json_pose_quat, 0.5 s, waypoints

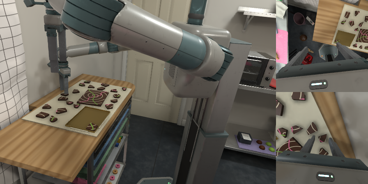R 692 -469 49, 0 0 -100, 54 -84 0, 62. L 586 104 413, 0 0 -100, 0 -100 0, 128. Base. Camera 421 842 634, -17 -90 -40, -99 14 10
{"right": {"position": [0.692, -0.469, 0.049], "rotation": [0.000, -0.960, -0.281, 0.001], "gripper": 0.062}, "left": {"position": [0.586, 0.104, 0.413], "rotation": [0.001, -1.000, -0.001, 0.001], "gripper": 0.128}, "base": [0.000, 0.000, 0.000]}

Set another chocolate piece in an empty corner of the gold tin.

{"right": {"position": [0.693, -0.470, 0.030], "rotation": [-0.001, -0.958, -0.285, -0.001], "gripper": 0.051}, "left": {"rotation": [0.000, -1.000, -0.001, 0.001]}}
